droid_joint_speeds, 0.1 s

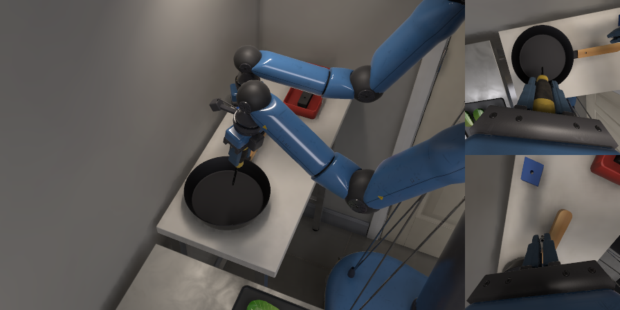R joints 3 20 84 0 -104 -107, 556 -240 98, 0 0 -100, -97 -24 0, 10. L joints -24 25 98 0 -114 167, 548 8 222, 15 -7 -99, -60 -80 -3, 30. Torso joints 845. Camera 429 885 1279, 10 -64 -77, -99 -13 -2

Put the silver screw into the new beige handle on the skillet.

[-0.20, -0.04, 0.07, 0.06, -0.08, -1.61, 0.93, 0.00, 0.00, 0.00, 0.00, 0.00, 0.00, 0.79, 0.000]
